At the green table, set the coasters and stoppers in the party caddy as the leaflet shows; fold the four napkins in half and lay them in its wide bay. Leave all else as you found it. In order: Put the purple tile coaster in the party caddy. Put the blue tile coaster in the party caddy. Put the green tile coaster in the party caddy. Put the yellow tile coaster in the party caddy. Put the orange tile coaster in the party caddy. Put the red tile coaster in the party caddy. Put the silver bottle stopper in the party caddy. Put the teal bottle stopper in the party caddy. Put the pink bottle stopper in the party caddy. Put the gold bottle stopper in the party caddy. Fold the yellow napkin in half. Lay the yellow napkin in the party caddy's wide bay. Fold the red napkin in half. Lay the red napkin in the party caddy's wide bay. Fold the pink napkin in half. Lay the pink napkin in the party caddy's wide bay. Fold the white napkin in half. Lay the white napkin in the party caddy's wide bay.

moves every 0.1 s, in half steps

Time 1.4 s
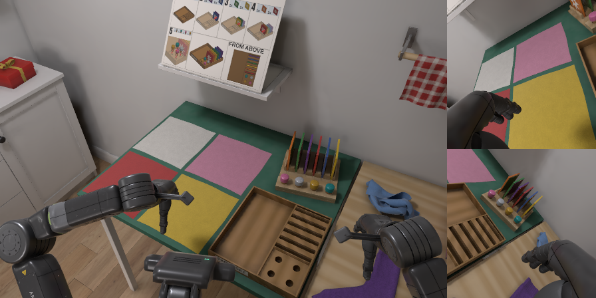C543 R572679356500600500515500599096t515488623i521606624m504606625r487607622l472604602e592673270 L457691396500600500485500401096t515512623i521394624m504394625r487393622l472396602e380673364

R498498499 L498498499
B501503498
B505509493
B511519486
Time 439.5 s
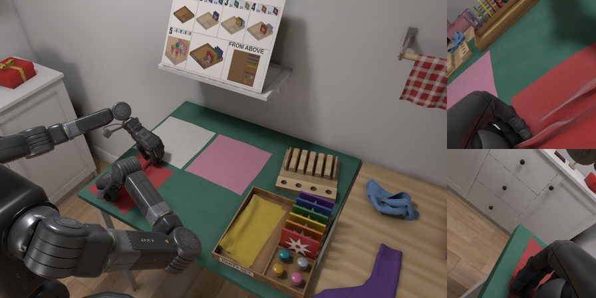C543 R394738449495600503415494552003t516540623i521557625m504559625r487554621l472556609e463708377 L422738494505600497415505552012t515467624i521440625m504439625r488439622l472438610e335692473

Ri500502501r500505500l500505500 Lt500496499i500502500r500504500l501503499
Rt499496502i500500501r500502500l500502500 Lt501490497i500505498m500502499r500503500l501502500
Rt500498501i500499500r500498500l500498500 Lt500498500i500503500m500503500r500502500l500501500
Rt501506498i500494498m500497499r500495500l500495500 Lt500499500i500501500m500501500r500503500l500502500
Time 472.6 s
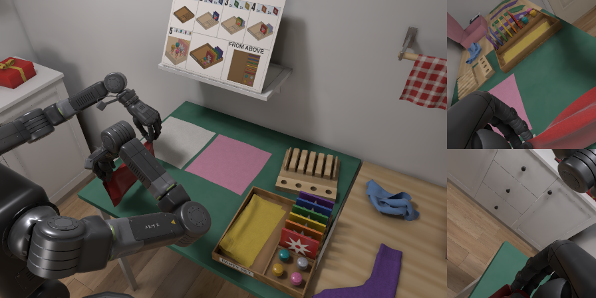C543 R401703441504600498414504550000t516542622i521556625m504558625r488552622l473555609e470693387 L427703489503600498413503549000t517456622i522442626m504444625r488449622l473446609e337679478

R511458492 L511458490
R509462491 L511462492
R508468493499500502500 L511466492
R507476494 L507474494
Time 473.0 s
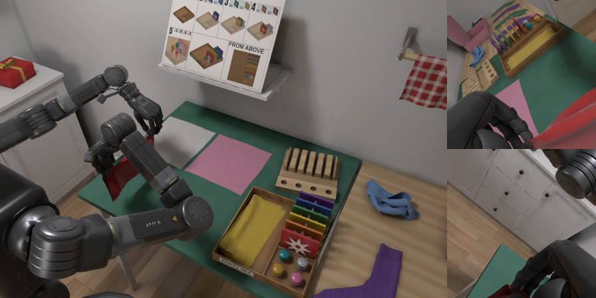C543 R403696440503600498414503550000t516542622i521556625m504558625r488552622l473555609e471689388 L430696487503600498413503549000t517456622i522442626m504444625r488449622l473446609e341675479

R504484495 L504484495
L501492498
R498496499 L499496497
hold
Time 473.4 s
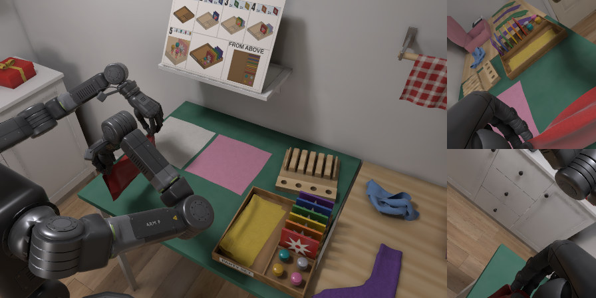C543 R403694439503600498414503550000t516542622i521556625m504558625r488552622l473555609e472688388 L430694487503600498413503549000t517456622i522442626m504444625r488449622l473446609e341674479

hold
R499498497
hold
hold
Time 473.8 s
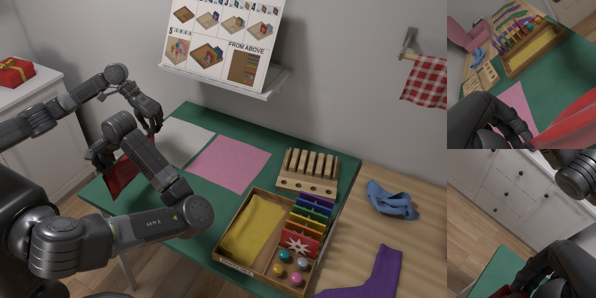C543 R403694439503600498414504550000t516542622i521556625m504558625r488552622l473555609e472688388 L430694487503600498413503549000t517456622i522442626m504444625r488449622l473446609e341674479

hold
hold
hold
hold
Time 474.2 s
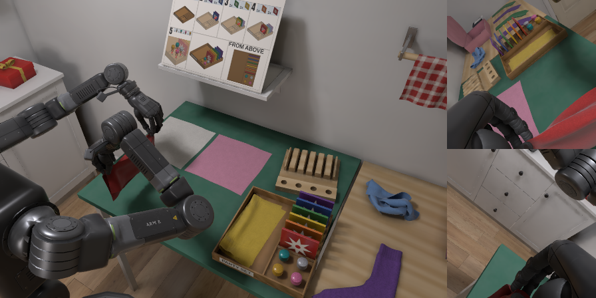C543 R403694439503600498414503550000t516542622i521556625m504558625r488552622l473555609e472688388 L430694487503600498413503549000t517456622i522442626m504444625r488449622l473446609e341674479

hold
hold
hold
hold
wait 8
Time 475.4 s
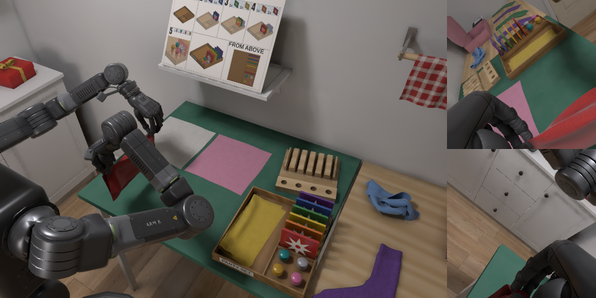C543 R403694439503600498414504550000t516542622i521556625m504558625r488552622l473555609e472688388 L430694487503600498413503549000t517456622i522442626m504444625r488449622l473446609e341674479

B501495498
B503486494
R504498497502500501500 B505476489
B507465485
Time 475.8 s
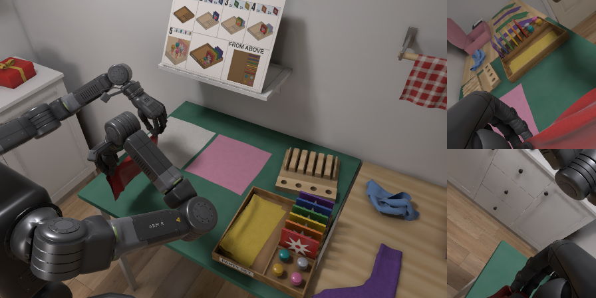C543 R408694437503600498414504552000t516542622i521556625m504558625r488552622l473555609e477688385 L436694485503600498414504550000t517456622i522442626m504444625r488449622l473446609e348674477

B508456480
R503498495 B509448477
B510441474
B511437472
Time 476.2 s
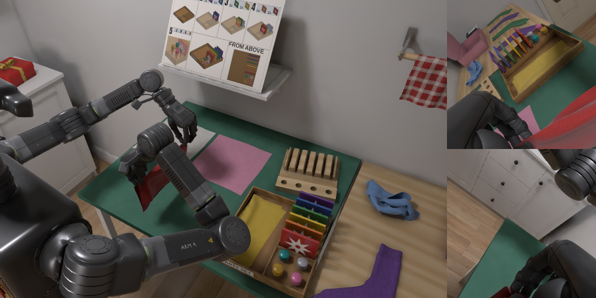C543 R433694426502600498418503557000t516542622i521556625m504558625r488552622l473555609e498689369 L464694471503600498417503556000t517456622i522442626m504444625r488449622l473446609e375674470

B512434471
B512433470
B512434470
B511436471
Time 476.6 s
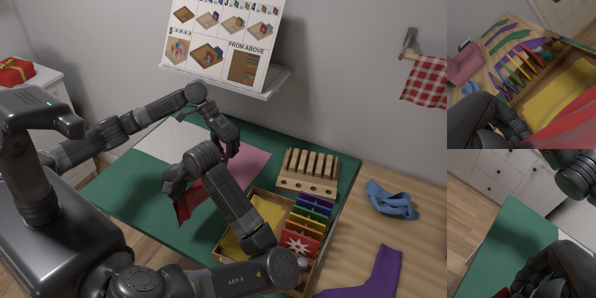C543 R465694409502600498423503564000t516542622i521556625m504558625r488552622l473555609e523688347 L499695451502600498422503563000t517456622i522442626m504444625r488449622l473446609e410674458

L496496498 B511440473
B510446476
B509453479
B507463484
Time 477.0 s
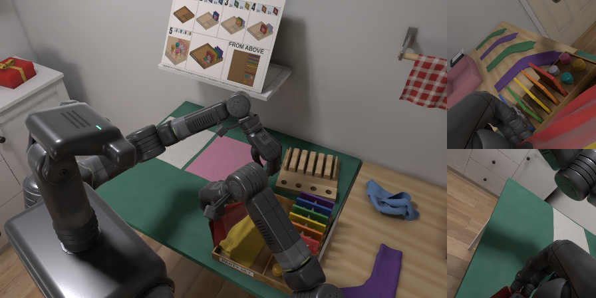C543 R490694392502600498428503569000t516542622i521556625m504558625r488552622l473555609e543688326 L527694432502600498427503568000t517456622i522442626m504444625r488449622l473446609e438674445

B505472488
B503484493
hold
hold
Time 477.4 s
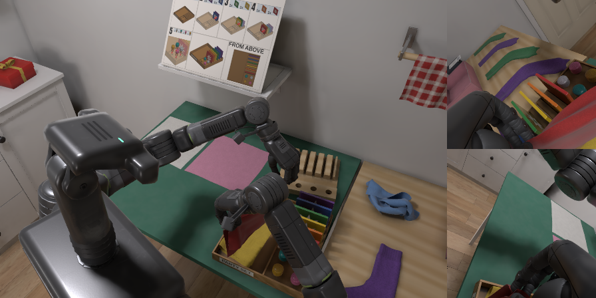C543 R497694386502600498430503571000t516542622i521556625m504558625r488552622l473555609e550688319 L536694425502600498429503570000t517456622i522442626m504444625r488449622l473446609e447674441

hold
hold
hold
hold
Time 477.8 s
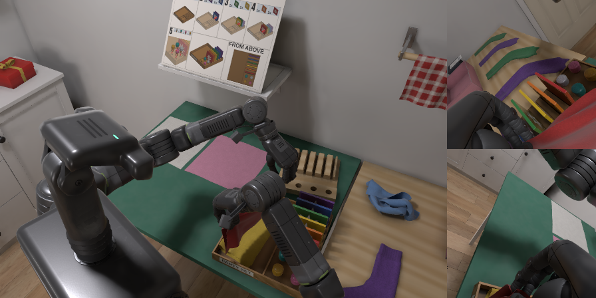C543 R497694386502600498430503571000t516542622i521556625m504558625r488552622l473555609e550688319 L535694426502600498428503570000t517456622i522442626m504444625r488449622l473446609e447674441

hold
hold
hold
hold
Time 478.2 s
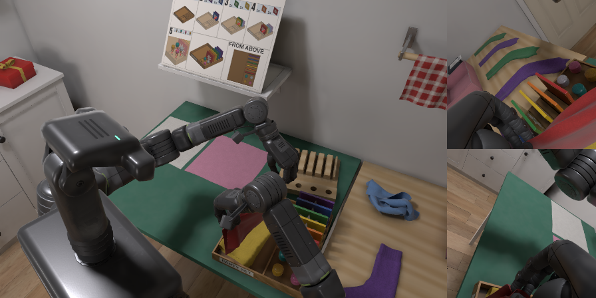C543 R497694386502600498430503571000t516542622i521556625m504558625r488552622l473555609e550689319 L535694425502600498428503570000t517456622i522442626m504444625r488449622l473446609e447674440

R503498499500498500500 L500498500500498500500
R507500499500496500500 L501498503500496500500
R513500500500492500500 L501500507499492497500
R518500500500488500500 L503500512497488496500
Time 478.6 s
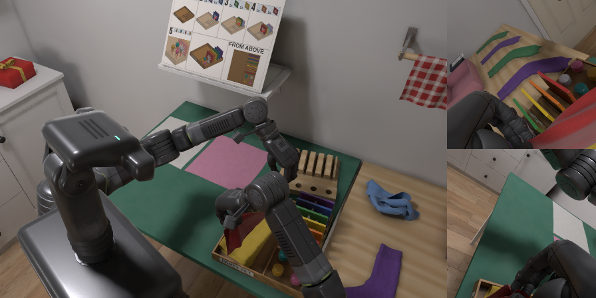C543 R498695386502600498428503569000t516542622i521556625m504558625r488552622l473555609e550688318 L536694426503600497426504568000t517456622i522442626m504444625r488449622l473446609e447674441

R524502500499484497500 L504500515497484496500
R529502500499480497500 L507500519497482496500
R531504499499478497500 L507502519498482495500
R533504500500480500500 L507502519498480495500
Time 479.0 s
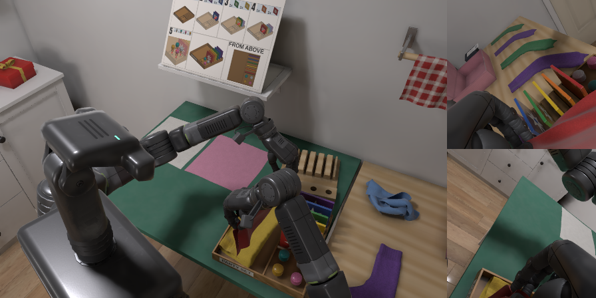C543 R505695387504600498419504558000t516542622i521556625m504558625r488552622l473555609e551687317 L537695430506600496419507558000t517456622i522442626m504444625r488449622l473446609e445675441

R532504497498482499500 L508504515498482495500
R532504497499484497500 L509506513497484496500
R529506494499488497500 L510508507498490495500
R527508490501492498500 L510510502498494495500
